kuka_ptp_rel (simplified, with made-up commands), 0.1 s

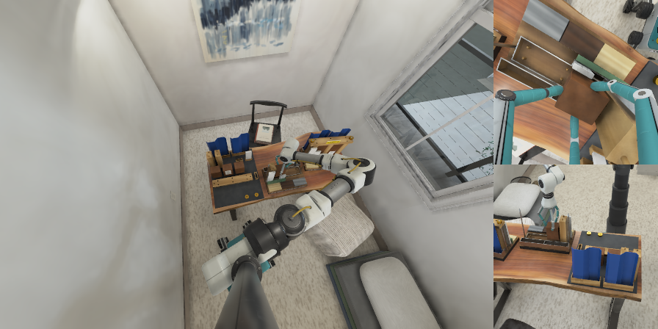R joints 83 92 -114 118 74 -63 -42, 353 -527 915, 0 0 -100, 31 95 0, 56, tips 0 -30 198, 33 16 199, -32 16 199. Torso joints 507. Base. Camera 28 -45 2012, 39 -22 -89, -50 -86 0

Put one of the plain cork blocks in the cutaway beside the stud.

PTP_REL {A1 -0.65, A2 -0.60, A3 -0.43, A4 -0.39, A5 -0.51, A6 1.00, A7 0.52}
GRIP(40.6)
SET_index({index_x -0.1, index_y 1.2, index_z 0.0})
